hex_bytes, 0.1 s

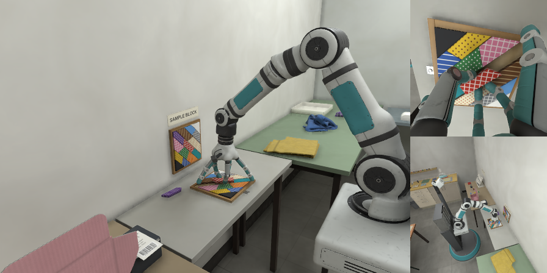R 57 509 980, -6 100 -1, -15 0 99, 27, tips 0 -21 147, 104 -34 136, 13 18 146, -13 18 146, -105 -34 136. Base. Camera 542, -1 32 95, 100 4 0

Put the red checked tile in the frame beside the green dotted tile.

800800800800800800D1C8007E580080080080080D80F8017F380F801800800800800800800
